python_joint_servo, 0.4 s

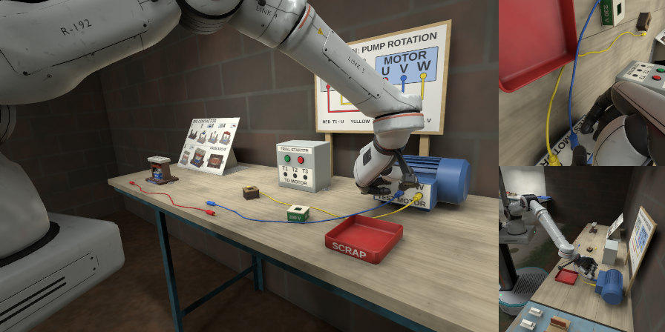R joints 46 61 65 -106 -49 7, 730 -509 847, 64 -51 -58, 33 86 -39, 9, tips 24 45 155, 25 89 156, 9 62 105, -14 57 93, -30 55 84. Torso joints 547. Base. Camera -79 -462 1111, 88 42 -22, 42 -90 -8
arm.servo_j([0.802, 1.058, 1.138, -1.844, -0.855, 0.124])
arm.gripper.move(0.009)
arm.move_thumb(0.024, 0.045, 0.155)
arm.move_index(0.025, 0.089, 0.156)
arm.move_middle(0.009, 0.062, 0.105)
arm.move_ring(-0.014, 0.057, 0.093)
arm.move_little(-0.030, 0.055, 0.084)
torso.move(0.547)
base.move(0.000, 0.000, 0.000)

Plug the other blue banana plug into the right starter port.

arm.servo_j([0.792, 0.823, 1.476, -1.656, -0.765, 0.112])
arm.move_thumb(0.024, 0.044, 0.155)
arm.move_ring(-0.014, 0.057, 0.094)
